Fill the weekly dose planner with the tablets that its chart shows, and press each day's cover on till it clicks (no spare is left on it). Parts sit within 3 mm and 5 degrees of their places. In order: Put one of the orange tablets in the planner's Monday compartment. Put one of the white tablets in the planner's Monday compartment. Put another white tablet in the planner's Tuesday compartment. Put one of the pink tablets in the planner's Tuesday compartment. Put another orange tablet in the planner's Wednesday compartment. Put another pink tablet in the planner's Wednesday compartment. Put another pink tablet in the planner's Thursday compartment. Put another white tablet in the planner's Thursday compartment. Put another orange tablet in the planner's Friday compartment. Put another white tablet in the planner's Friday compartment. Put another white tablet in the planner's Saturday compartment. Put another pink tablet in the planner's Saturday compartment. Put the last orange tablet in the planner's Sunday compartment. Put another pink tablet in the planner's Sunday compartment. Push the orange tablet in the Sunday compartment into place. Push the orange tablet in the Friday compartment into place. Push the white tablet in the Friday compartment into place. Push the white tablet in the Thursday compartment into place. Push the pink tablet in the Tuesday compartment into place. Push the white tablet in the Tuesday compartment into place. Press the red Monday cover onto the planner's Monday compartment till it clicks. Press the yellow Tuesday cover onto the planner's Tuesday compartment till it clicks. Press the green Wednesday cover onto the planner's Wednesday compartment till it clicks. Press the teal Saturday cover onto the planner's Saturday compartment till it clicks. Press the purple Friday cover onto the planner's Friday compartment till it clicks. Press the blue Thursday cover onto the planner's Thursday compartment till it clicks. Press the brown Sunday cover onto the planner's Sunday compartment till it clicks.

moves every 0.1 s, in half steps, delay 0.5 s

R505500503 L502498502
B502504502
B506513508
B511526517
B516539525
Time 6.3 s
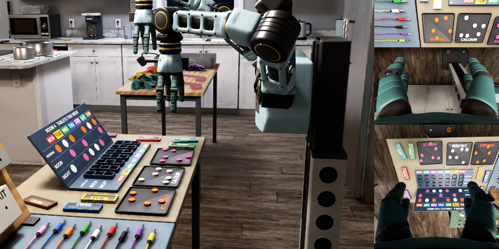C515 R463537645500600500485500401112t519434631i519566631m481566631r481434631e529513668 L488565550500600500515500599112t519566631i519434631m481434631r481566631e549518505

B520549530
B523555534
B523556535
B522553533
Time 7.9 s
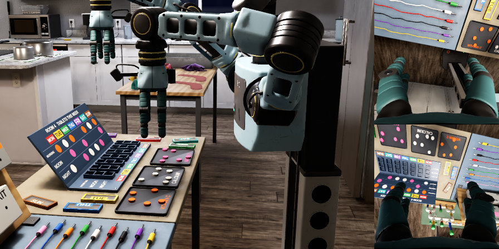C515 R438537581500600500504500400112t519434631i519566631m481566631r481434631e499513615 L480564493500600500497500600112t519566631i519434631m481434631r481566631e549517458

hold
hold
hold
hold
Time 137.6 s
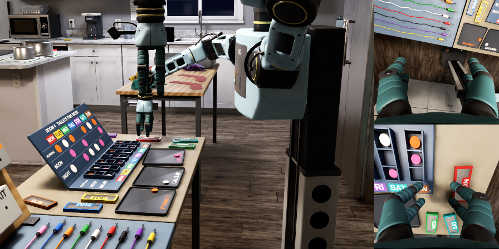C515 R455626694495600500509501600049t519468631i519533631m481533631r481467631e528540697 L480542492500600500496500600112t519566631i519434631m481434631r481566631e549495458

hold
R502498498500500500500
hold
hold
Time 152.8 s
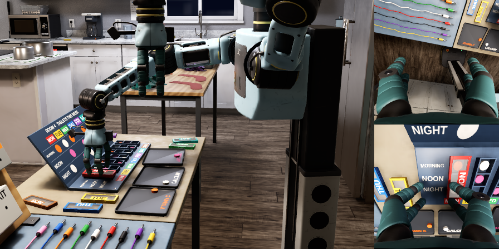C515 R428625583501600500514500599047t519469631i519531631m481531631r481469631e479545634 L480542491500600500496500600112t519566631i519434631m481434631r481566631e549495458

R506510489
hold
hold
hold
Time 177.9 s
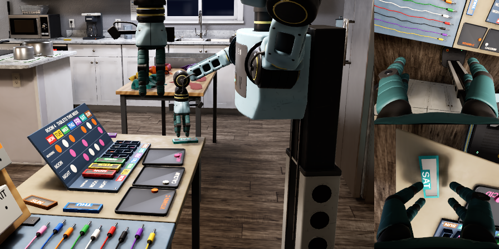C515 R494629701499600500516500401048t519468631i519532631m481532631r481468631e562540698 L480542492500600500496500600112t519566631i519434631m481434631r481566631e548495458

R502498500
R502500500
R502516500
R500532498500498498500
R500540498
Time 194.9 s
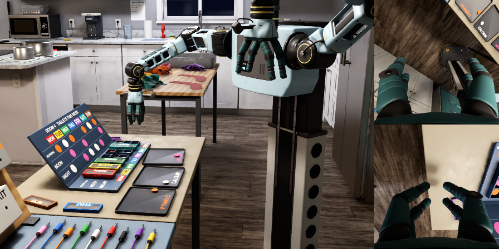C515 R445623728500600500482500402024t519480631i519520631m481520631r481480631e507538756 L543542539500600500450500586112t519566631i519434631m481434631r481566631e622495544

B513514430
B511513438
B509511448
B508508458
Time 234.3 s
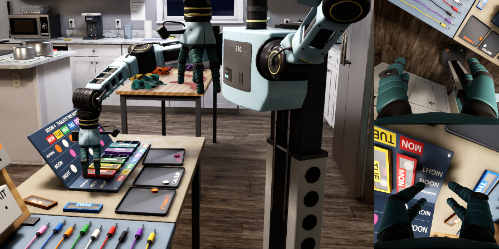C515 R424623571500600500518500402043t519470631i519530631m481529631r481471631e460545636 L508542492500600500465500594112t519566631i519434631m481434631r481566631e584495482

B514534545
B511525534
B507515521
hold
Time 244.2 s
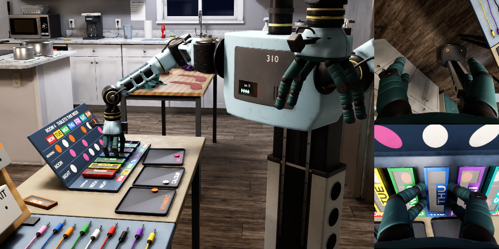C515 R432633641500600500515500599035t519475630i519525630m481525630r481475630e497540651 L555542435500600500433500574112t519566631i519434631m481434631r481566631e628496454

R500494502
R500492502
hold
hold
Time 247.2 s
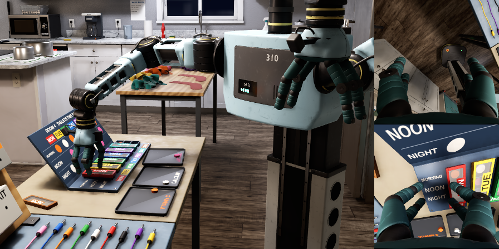C515 R419625584501600501535499594048t519468631i519532631m481532631r481468631e468539633 L554542435500600500433500574112t519566631i519434631m481434631r481566631e628495453

R421518447498510502500
R444514469
hold
R490502500
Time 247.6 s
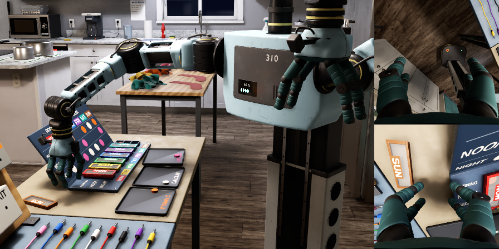C515 R405627565501600501542499591048t519468631i519532631m481532631r481468631e454540614 L554542435500600500433500574112t519566631i519434631m481434631r481566631e629495454

hold
R501498504500500502500
hold
hold
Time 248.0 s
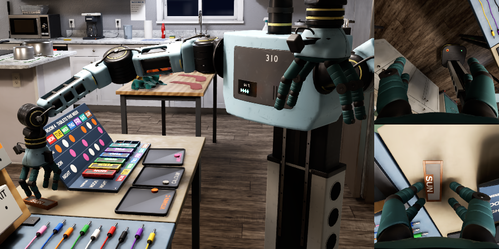C515 R391631554502600500547499588048t519468631i519532631m481532631r481468631e449545593 L554542435500600500433500574112t519566631i519434631m481434631r481566631e629495454

R500518502500500502500
R503536503
R503544503
R502538502
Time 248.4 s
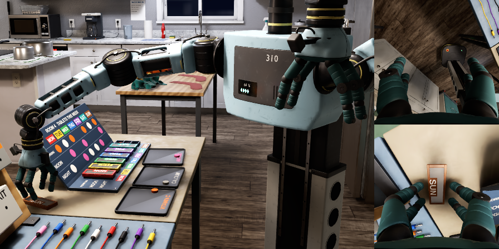C515 R389631553501600500547500588048t519468631i519532631m481532631r481468631e448546592 L555542435500600500433500574112t519566631i519434631m481434631r481566631e629496454

R502522500
R502510500
Rr500499500
Rt500506500i500494500m500494500r500506500
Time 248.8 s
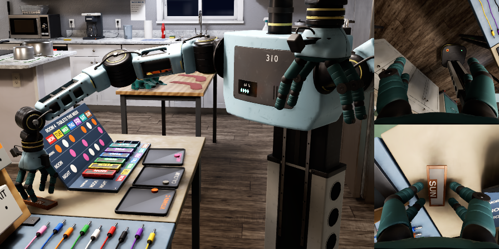C515 R389632554500600500547500588048t519468631i519532631m481532631r481468631e449548591 L555542435500600500433500574112t519566631i519434631m481434631r481566631e629495454

Rt500504500i500497500m500497500r500502500
Rt500504499i500493499m500492499r500508499
Rt500507498i500488497m500486497r500514497
R502500502t500508498i500486497m500484496r500515496
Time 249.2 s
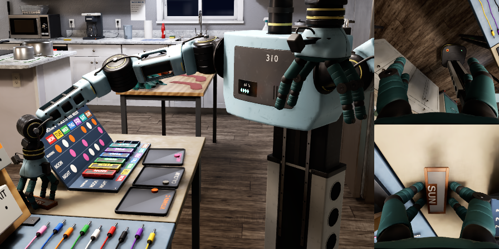C515 R389638554500600500547500588048t519468631i519532631m481532631r481469631e449550589 L555542435500600500433500574112t519566631i519434631m481434631r481566631e629495454

R502488502m500488497r500512497
R502476502
R500474502i500489498
R502484502
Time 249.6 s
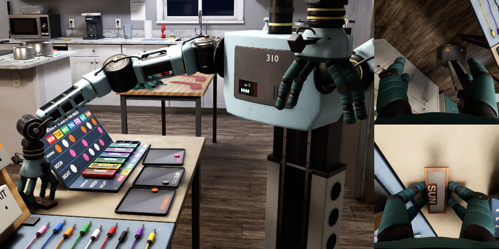C515 R389638554500600500547500588040t519472631i519528631m481530631r481471631e449550589 L555542435500600500433500574112t519566631i519434631m481434631r481566631e629495454

hold
hold
hold
R502494500
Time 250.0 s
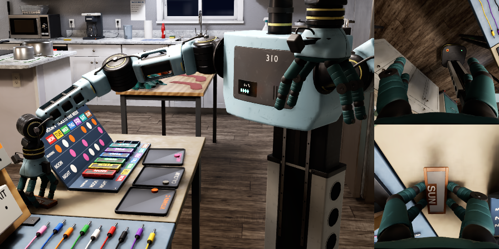C515 R389637554500600500547500588036t519474630i519526630m481526630r481474630e449549590 L554542435500600500433500574112t519566631i519434631m481434631r481566631e629495454

R504488501500502500500
R520476506500512500500
R539468512502526500500
R569458526500544500500
R593454541500558500500
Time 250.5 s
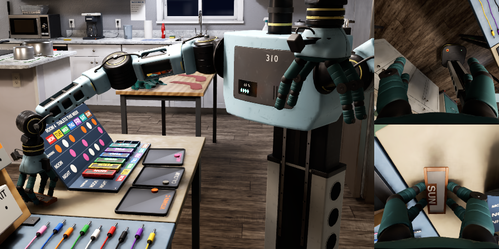C515 R389635554500600500547500588036t519474630i519526631m481526630r481474630e449548590 L554542435500600500433500574112t519566631i519434631m481434631r481566631e629495454

R603456562500568500500
R599466581500572498500
R588476596500572498500
R577486608500572498500
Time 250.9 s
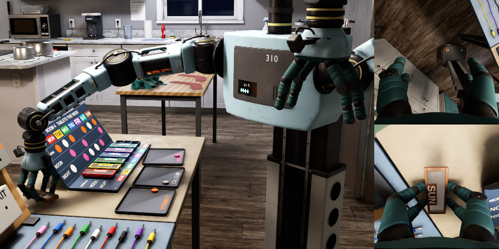C515 R391633554500600500551500586036t519474630i519526631m481526630r481474630e449546595 L554542435500600500433500574112t519566631i519434631m481434631r481566631e629495454

R568490614500572498500
R559494622499572496500
R554496626499570496500e591504583
R548498627502570498500e594506574
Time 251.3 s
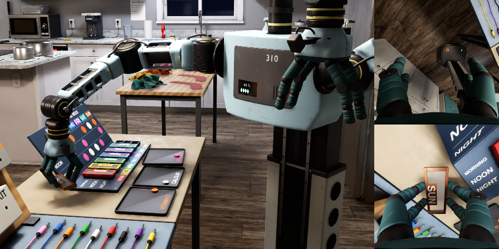C515 R407625563499600501580500560036t519474630i519526631m481526630r481474630e455540616 L555542435500600500433500574112t519566631i519434631m481434631r481566631e629495454

R542500628502570498500e595512563
R538500629502572498500e591506552
R534502630500572498500e587502543
R532502630500570500500e581500534
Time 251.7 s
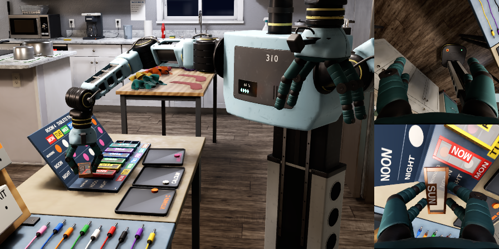C515 R419623582499600500598501521036t519474630i519526631m481526630r481474630e469539634 L554542435500600500433500574112t519566631i519434631m481434631r481566631e628495453

R528502631502570500500e575502527
R526502629502570500500e568502520
R524504630502570500500e556500514
R522506630502570500500e547500510
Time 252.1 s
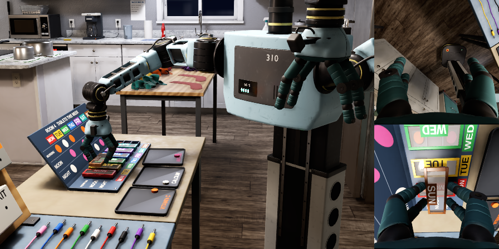C515 R427623605500600500598500478036t519474630i519526631m481526630r481474630e485541646 L554542435500600500433500574112t519566631i519434631m481434631r481566631e628495453

R518506631502570500500e536504507
R516506632502570500500e529508504
R514508632502570502500e519512502
R514510632502570502500
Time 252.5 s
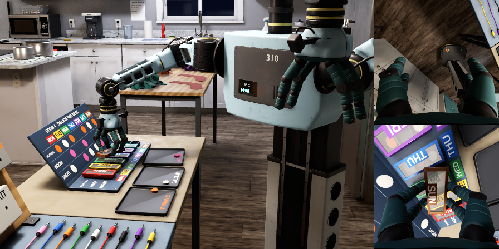C515 R432623624501600499583499444036t519474630i519526631m481526630r481474630e499541651 L555542435500600500433500574112t519566631i519434631m481434631r481566631e628495453

R510510631502570502500i500488497m500489498
R507512627502568500500
R503510608502558500500
R502510584502544500500
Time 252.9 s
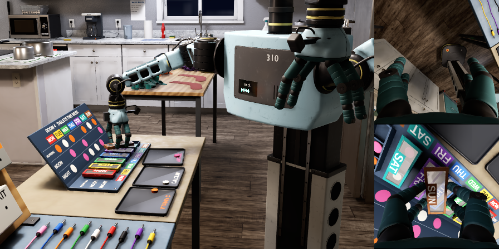C515 R436625650501600499547499412036t519474630i519526631m481526630r481474630e506542653 L555542435500600500433500574112t519566631i519434631m481434631r481566631e628495453

R500514547502526502500
R500518520502512502500
hold
R500506500
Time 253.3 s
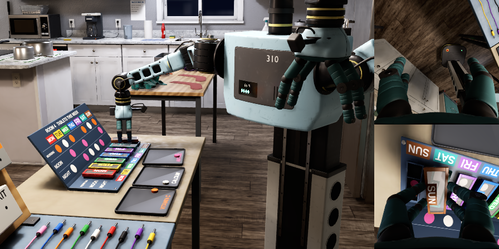C515 R438627673500600499506499400036t519474630i519526631m481526631r481474630e506544652 L555542435500600500433500574112t519566631i519434631m481434631r481566631e628496454

hold
hold
hold
R502500500500500500500t500509498i500484495m500485496r500515496
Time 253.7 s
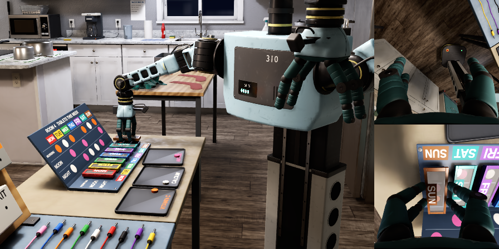C515 R438629684500600499486499401036t519474630i519526631m481526631r481474630e501547651 L554542436500600500433500574112t519566631i519434631m481434631r481566631e628496454

R504504499t500516495i500474490m500475491r500525492
R504508499t500520493i500470487m500470488r500530488
R502512500498502500500i500470487r500530488e495514497
R502514500t500519494e497516495
R502516498m500470488
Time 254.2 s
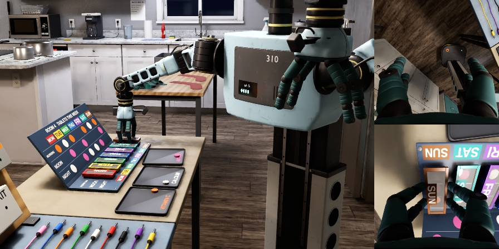C515 R438631684500600499486499401036t519474630i519526631m481526631r481474630e501547651 L554542435500600500433500574112t519566631i519434631m481434631r481566631e628496454

R502518498500500500500
R502518500
R500524500
R500530500
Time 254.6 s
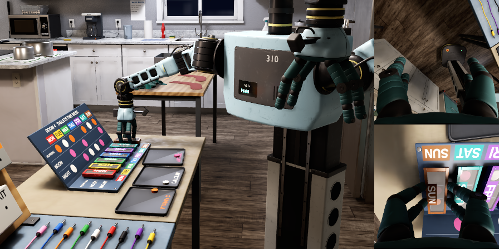C515 R438632684500600499485499401035t519475630i519525630m481526631r481475630e500548651 L555542435500600500433500574112t519566631i519434631m481434631r481566631e628496454

hold
R500524500
R500508502
R500494502
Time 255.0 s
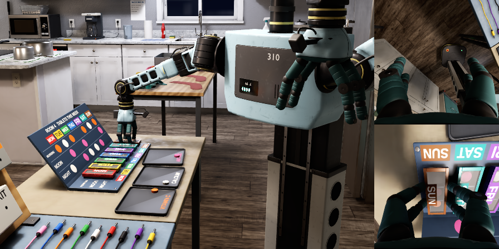C515 R438634684500600499485499401035t519475630i519525630m481525631r481475630e499550650 L555542435500600500433500574112t519566631i519434631m481434631r481566631e628495453

R500492500
R500494500
R500494500500500500500i500471488m500470487r500531487
hold
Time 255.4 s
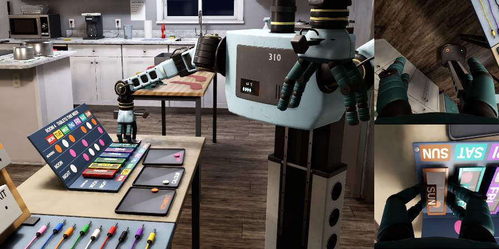C515 R438634684499600499485499401034t519474630i519525630m481525630r481474630e499550650 L556542435500600501433499574112t519566631i519434631m481434631r481566631e628495453

hold
Rt500515496i500477492m500476492r500524492
Rt500505499i500492498m500492498r500508498
Rt500499500i500501500m500501500r500499500
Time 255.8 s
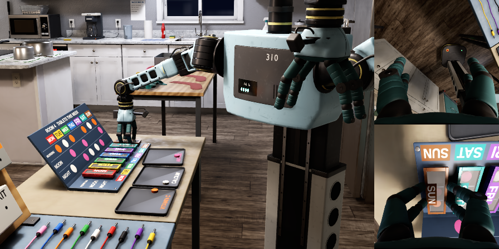C515 R438634684500600499485499401035t519474630i519525630m481525630r481474630e500549650 L554542436500600500433500574112t519566631i519434631m481434631r481566631e628495453

Rt500498500i500501500m500501500r500498500
R502494498t500499500
R502484500
R506470499
R522448497
R541432493t500494500i500506500m500507500r500494500e561466518
R554420493t500483501i500517501m500518500r500483501e575462517
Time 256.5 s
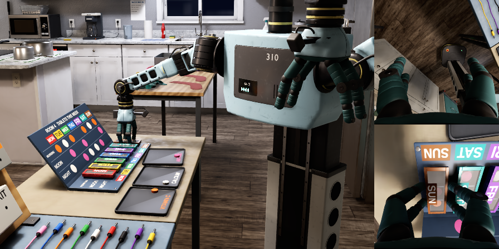C515 R438633684500600499485499401039t519472630i519528630m481528631r481473630e500549650 L555542435500600500433500574112t519566631i519434631m481434631r481566631e628495453

R558416492i500517501e576464512
R559414491i500512500
R559416491t500496500
R559416491
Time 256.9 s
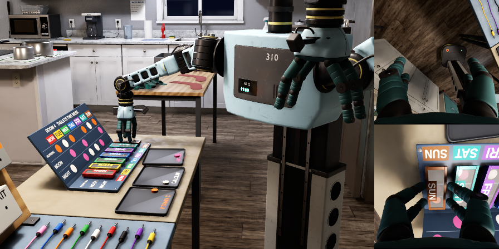C515 R438630684500600499485499401039t519472630i519527630m481527631r481472630e502546651 L554542435500600500433500574112t519566631i519434631m481434631r481566631e628495453

R556422492e558438492
R540444494i500501500r500499500e535444492
hold
R506492499
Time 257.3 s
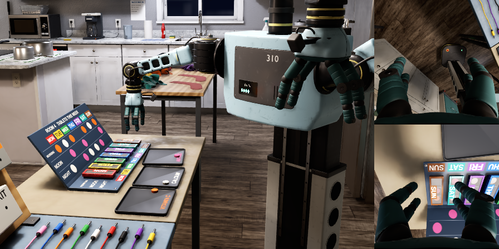C515 R448615683500600499485499401071t519456631i519543631m481543631r481457631e516540654 L555542435500600500433500574112t519566631i519434631m481434631r481566631e628496454

hold
hold
hold
hold
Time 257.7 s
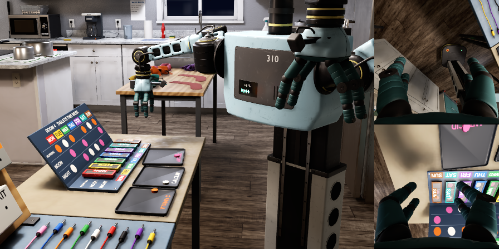C515 R457603682500600500485500401074t519455631i519545631m481545631r481455631e526530653 L555542435500600500433500574112t519566631i519434631m481434631r481566631e628495454

hold
hold
hold
hold
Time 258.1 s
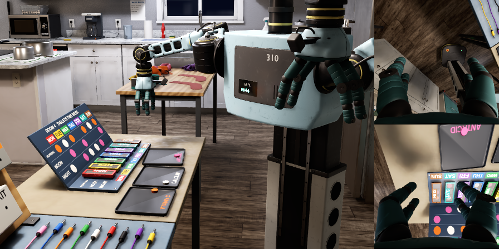C515 R458601681500600499485499401075t519455631i519545631m481545631r481455631e526528652 L555542435500600500433500574112t519566631i519434631m481434631r481566631e628495453

hold
hold
hold
hold
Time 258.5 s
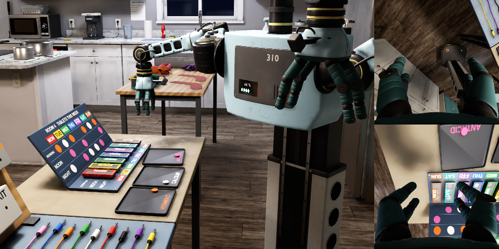C515 R458601681500600499485499401075t519455631i519545631m481545631r481455631e526529652 L555542435500600500433500574112t519566631i519434631m481434631r481566631e628495453

hold
hold
hold
hold
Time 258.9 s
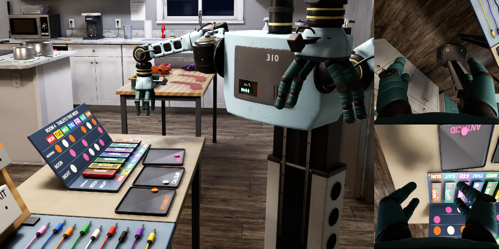C515 R458601681500600499485499401075t519455631i519545631m481545631r481455631e526529652 L555542435500600500433500574112t519566631i519434631m481434631r481566631e628495453

done
